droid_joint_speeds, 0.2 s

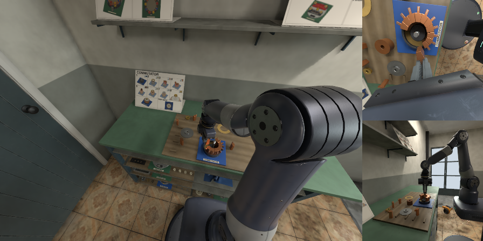R joints -20 23 98 0 59 -92, 425 130 143, 0 0 -100, -93 -37 0, 5. Torso joints 513. Base. Camera 19 171 690, 68 15 -72, 22 -98 0

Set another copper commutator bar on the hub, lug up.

[0.03, 0.00, 0.05, 0.00, -0.04, -0.03, 1.00, 0.000, 0.000, 0.000, 0.00]
